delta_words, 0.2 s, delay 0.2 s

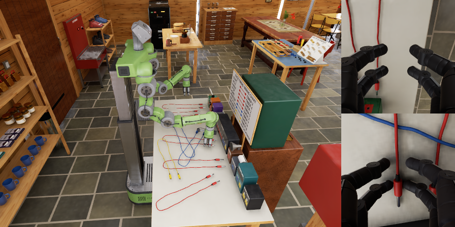R 250 1103 1158, -6 100 1, 17 0 98, 21, tips 18 -18 147, 18 19 147, -18 15 145, -18 -16 145. L 126 1015 1783, 0 100 0, -5 0 100, 30, tips 18 23 147, 18 -23 147, -18 -23 147, -18 23 147. Base. Camera 1918, -1 57 82, 100 3 0

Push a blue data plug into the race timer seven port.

R down 5 near 1 tipaway 0 close 6t500504500i500495500m500500502r500501502 L right 1 tipaway 0 open 1t500500501i500500500m500500500r500500500 B500500500
